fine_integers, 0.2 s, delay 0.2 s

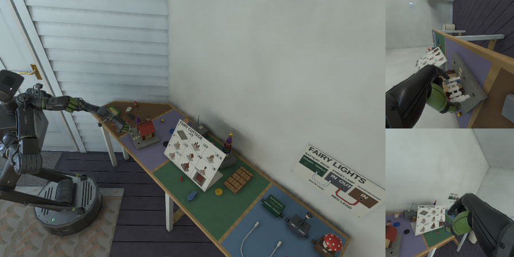R 405 -182 1340, 66 13 -74, 74 -28 61, 10, tips 15 29 125, 16 64 125, 6 43 74, -10 40 66, -21 40 59. L 614 98 885, 73 23 -64, -29 96 1, 45, tips 16 -6 124, 15 -87 126, 7 -45 63, -10 -43 56, -22 -42 51. Base. Camera 684 -1172 2102, 24 67 -70, 96 -26 7
40487,-18194,133986,20869,16477,9117,953,1531,2930,12467,1551,6429,12499,647,4337,7423,-992,4004,6574,-2109,3959,5910,61418,9819,88496,-3326,22494,1653,4495,1590,-599,12450,1484,-8697,12553,656,-4490,6278,-977,-4269,5558,-2160,-4153,5086,0,0,0

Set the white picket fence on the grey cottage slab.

40496,-18180,133986,20868,16478,9115,936,1540,2931,12471,1537,6472,12506,637,4351,7356,-999,4048,6555,-2082,3962,5917,61858,9976,87441,-3326,22494,1653,2992,1649,-2896,12251,1582,-6403,12364,656,-4492,6270,-988,-4290,5519,-2122,-4153,5094,18,-4,2
